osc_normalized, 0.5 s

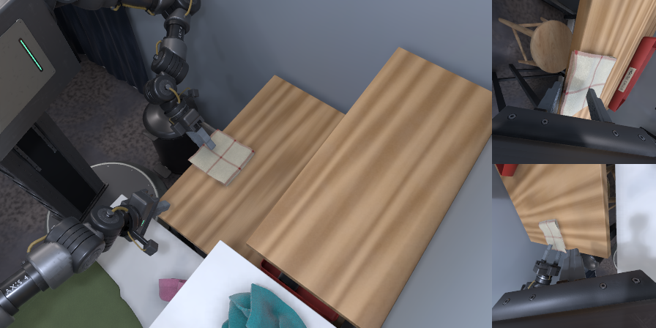R 483 -33 909, 13 66 -74, -14 -73 -67, 0. L 455 214 811, 68 -14 -72, 71 -14 70, 50. Base. Camera 857 -269 1842, -23 41 -88, 90 44 -3

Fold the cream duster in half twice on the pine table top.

[0.000, 0.000, 0.000, 0.000, 0.000, 0.000, 1.00, 0.008, -0.006, 0.046, 0.000, 0.000, 0.000, 0.26, 0.000, 0.000, 0.000]
